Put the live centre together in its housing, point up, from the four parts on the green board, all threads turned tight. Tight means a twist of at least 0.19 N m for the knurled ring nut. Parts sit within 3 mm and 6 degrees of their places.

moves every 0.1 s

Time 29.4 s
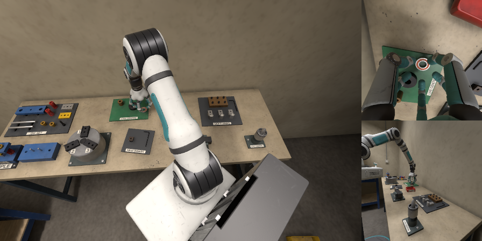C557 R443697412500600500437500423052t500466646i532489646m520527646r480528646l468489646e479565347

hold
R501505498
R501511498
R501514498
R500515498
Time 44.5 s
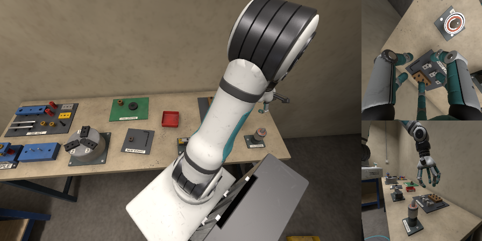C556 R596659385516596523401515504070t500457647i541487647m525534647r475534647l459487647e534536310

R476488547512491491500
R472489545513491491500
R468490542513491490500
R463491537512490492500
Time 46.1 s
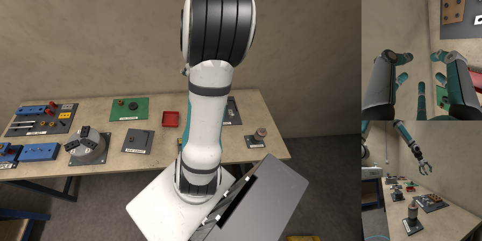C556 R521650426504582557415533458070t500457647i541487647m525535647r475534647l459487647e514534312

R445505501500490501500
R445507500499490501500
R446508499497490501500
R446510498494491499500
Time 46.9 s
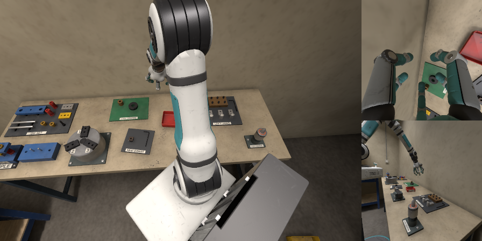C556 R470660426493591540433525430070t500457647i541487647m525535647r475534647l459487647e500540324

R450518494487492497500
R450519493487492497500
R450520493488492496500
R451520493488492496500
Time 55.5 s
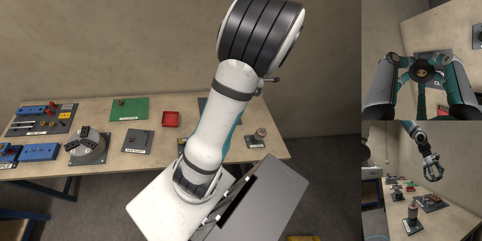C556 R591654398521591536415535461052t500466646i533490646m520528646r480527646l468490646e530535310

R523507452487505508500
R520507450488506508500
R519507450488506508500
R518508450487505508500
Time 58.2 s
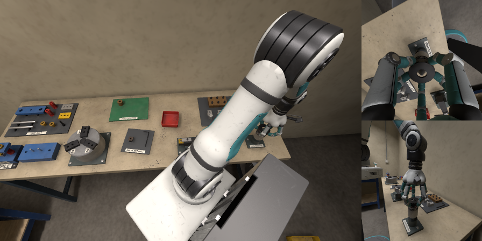C556 R606678355499600500405499469052t500466646i533490646m521527646r480527646l468490646e549543313

R499511500
R498509499
R499507499
R499503500500506500500
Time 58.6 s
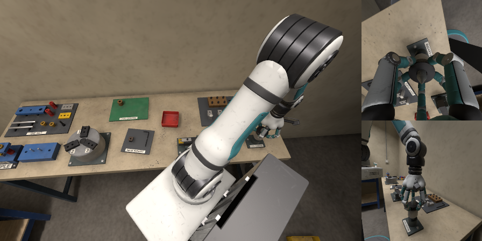C556 R606683355500600500405499469052t500466646i533490646m521527646r480527646l468490646e552545314

R499501500500515500500
R499501499500526500500
R499501499500536500500
R499501500500544500500
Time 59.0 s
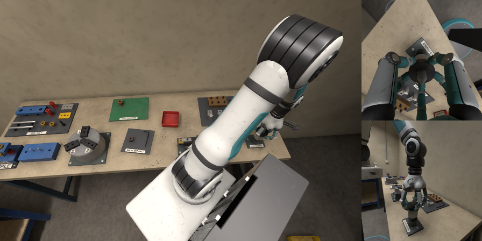C556 R606683355500600500400500505052t500466646i533489646m521527646r480527646l468490646e552545314

R499501500500549500500
R499501500500551500500
R499501500500551500500
R499501500500551500500
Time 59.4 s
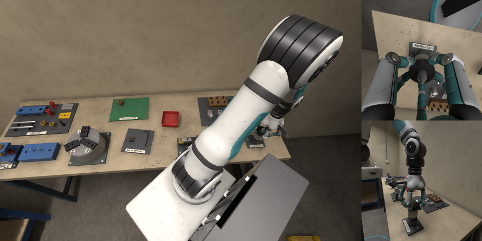C556 R606683355500600500430500572052t500466646i533489646m521527646r480527646l468490646e552545314

R499501500500551500500
R499501500500551500500
R499501500500551500500
R499501500500552500500
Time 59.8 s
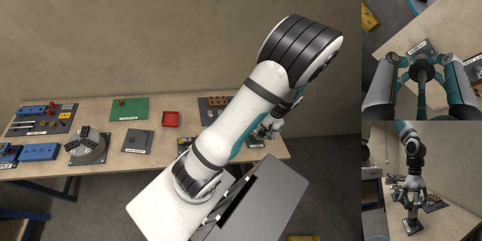C556 R606683355500600500499500600052t500466646i533489646m521527646r480527646l468490646e552545314

R499501500500552500500m483477486r515476486l527508486
R499500500500551500500
R499500500500551500500
R499501500500551500500
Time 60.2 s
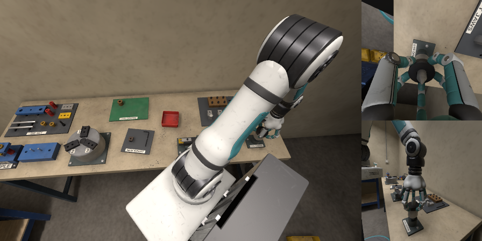C556 R606683355500600500569500572052t500466646i533489646m520527646r480527646l468489646e552545314

R499500500500551500500
R499500500500551500500
R499500500500551500500
R499500500500551499500
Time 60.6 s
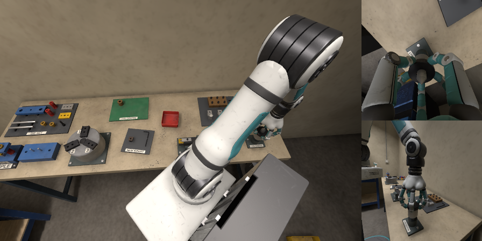C556 R606683355499600500600501503052t500466646i533489646m520527646r480527646l468489646e552545314

R499500500500551499500
R499500500500551500500
R499500500500551500500
R499500500500550500500
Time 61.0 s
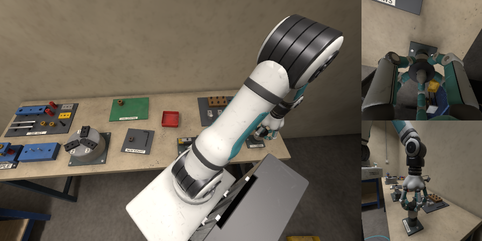C556 R606683355500600500574500433052t500466646i533489646m520527646r480527646l468489646e552545314

R499500500500550500500
R499500500500551500500
R499500500500551500500
R499500500499551500500
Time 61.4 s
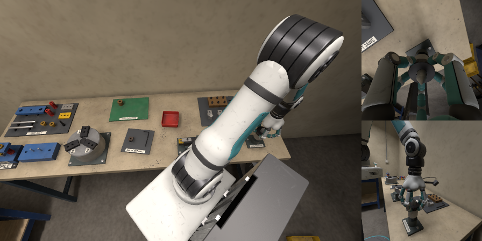C556 R606683355500600500507501400052t500466646i533489646m520527646r480527646l468489646e552545314

R499500500499546500500
R499500500500540500500t500517493i477506490m486480489r514480489l524509488
R499500500500530500500t500507497i490503496m494491496r506491496l510504496
R499500500500519500500t500499500i500500501m499500500r500499500l500499500
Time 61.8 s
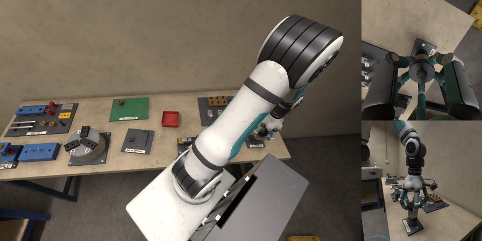C556 R606683355500600500449500414053t500465646i533489646m521527646r480527646l468489646e552545314

R499500500500511500500i501500500m500501500r499500500
R499500500500506500500r499500500l499500500
R499500500500501500500t500499500m500500499
R499500500500497500500t500498500i501500500m501501500r499501500l498500500
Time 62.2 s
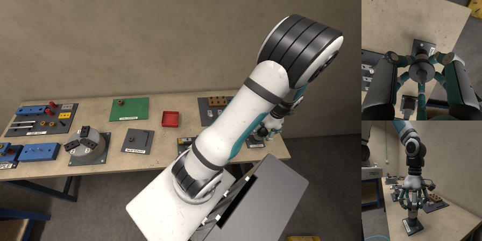C556 R606683355500600500441500420057t500463646i535489646m522529646r478529646l466488646e552545314

R499500500500487500500t500496500i504499500m502503500r498503500l496499500
R499500500500474500500i504498500m502503500l497499500
R499500500500462500500t500499500i502499500
R499499499500453500500t500499500i501499500m501502500r499502500l498499500
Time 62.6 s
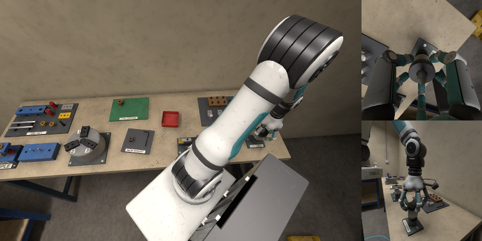C556 R606683355499600500473500404063t500460646i538488646m524532646r476531646l463488646e552545314

R499499499500449500500i501500500r499502500
R499499500500449500500
R499499500500449500500t500499500l499500500
R499499500500448500500
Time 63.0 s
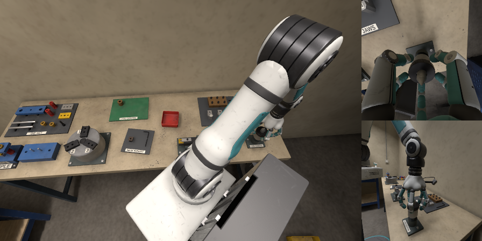C556 R606683355500600500548500412066t500459646i539488646m524533646r476533646l461487647e552545315

R499499499501448500500
R499500499501449500500m500501501
R499500500500449500500
R499499500500448500500
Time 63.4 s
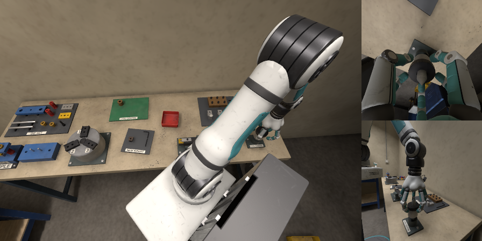C556 R606683355500600500596500471067t500459646i539488646m524534647r475533646l461487647e552545315

R499499500500448500500
R499499499500449500500
R499499500500449500500
R499499500500448500500
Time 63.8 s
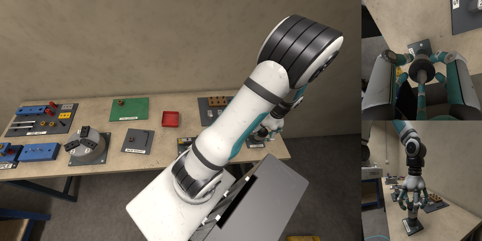C556 R606683355500600500588500547067t500459646i539488646m524534647r475533646l461487647e552545314

R499500500500448500500
R499500500500448500500
R499499500500449500500
R499499500500449500500
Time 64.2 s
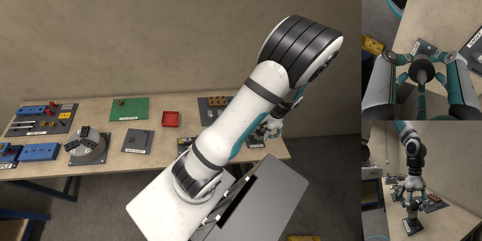C556 R606683355500600500529500596067t500459646i539488646m524534647r475533646l461487647e552545315

R499499499500448500500
R499499499500448500500
R499499500500449500500
R499499500501449500500
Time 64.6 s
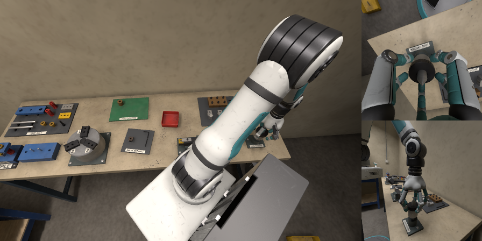C556 R606683355500600500462500593067t500459646i539488646m524534647r475533646l461487647e552545315

R499500500501448500500
R499500499500448500500
R499499500500449500500
R499499500500449500500m499499500r501500500l501501500
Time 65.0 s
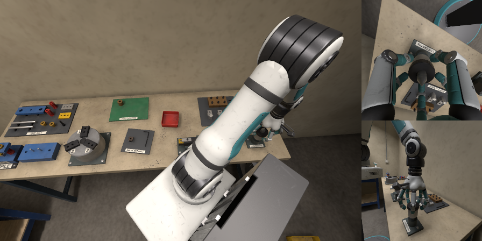C556 R606683355499600500405499530067t500459646i539488646m524534647r475533646l461487647e552545315

R499499500500453499500t500504500i496501500m497496500r503497500l504502500
R498499500500460499500m497496500l505502500
R498499499500472500500t500504500i496501500m497495500r503496500l505501500
R499499499500483500500t500504500i496501500m497495500r503496500l505501500
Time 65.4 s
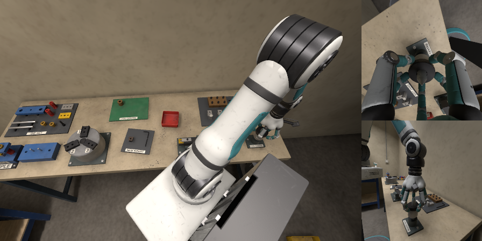C556 R606683355500600500404500472059t500462646i536488646m522530647r478530646l465489647e552545314

R500499500500492500500t500504500i496501500r503496500l504501500
Rt500504501m500499500r499500500l500501500
Rt500505498i492503497m493491495r506492496l509504496
Rt500513495i481506492m486481490r513482491l521507491
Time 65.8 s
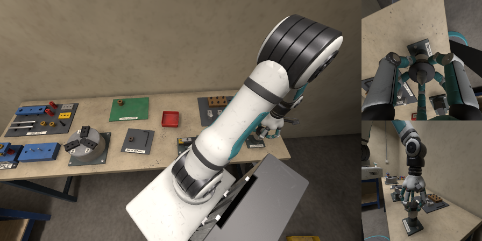C556 R606683355500600500406500465054t500465646i533490646m520528647r479529646l467489646e552545315

Rt500519490i473508486m482474484r518475485l529510485
R499500500500505500500t500519491i473509486m481474484r518476485l529510485
R499500500500512500500
R499500499500523500500
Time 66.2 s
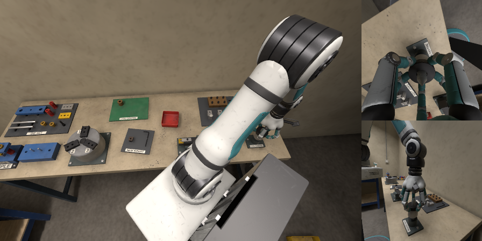C556 R606683355500600500403500477052t500466646i532489646m521527646r480528646l468489646e552545315

R499500499500534500500
R499500499500543500500r518476486
R499500500500548500500
R499500500500550500500
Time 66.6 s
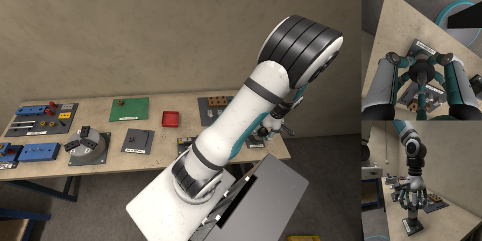C556 R606684355499600500409499542052t500466646i532489646m521527646r480528646l468489646e552545315

R499500500500551499500
R499500500500552499500m479476485
R499500500500552500500
R499500500500551500500
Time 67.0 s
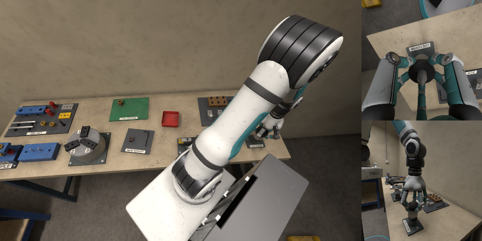C556 R606684355500600500465500594052t500466646i532489645m520527646r480528646l468489646e552545315

R499500500500551500500
R499500500500551500500
R499500500500551500500
R499499500500551500500
